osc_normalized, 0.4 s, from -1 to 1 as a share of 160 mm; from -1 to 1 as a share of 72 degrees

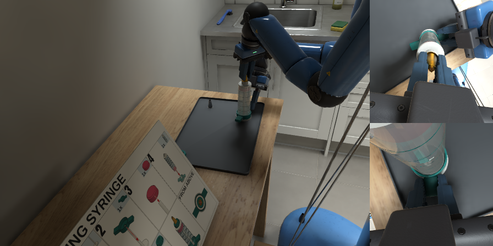R 426 -145 31, 12 57 -81, 98 -20 0, 21. L 433 -101 189, 15 -13 -98, -67 -74 0, 15. Base. Camera 238 876 696, 34 -74 -58, -93 -36 -9

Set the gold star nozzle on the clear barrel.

[0.000, 0.000, 0.000, 0.000, 0.000, 0.000, 1.00, 0.000, 0.000, 0.000, 0.000, 0.000, 0.007, -0.15, 0.000, 0.000, 0.000]
